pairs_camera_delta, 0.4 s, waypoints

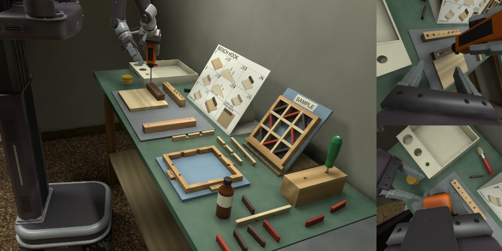R -176 -356 1600, -1 55 84, 100 9 -4, 46. L -249 -325 1667, 48 87 -7, -13 -1 -99, 75. Base. Camera 637, 6 -89 -45

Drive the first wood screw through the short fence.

R: position x=-1 y=+8 z=+5 rotation rx=+0.3 ry=+0.5 rz=+0.4 grip=-10 | L: position x=+1 y=+0 z=+1 | base forward=+0 left=+0 turn_left=+0.0
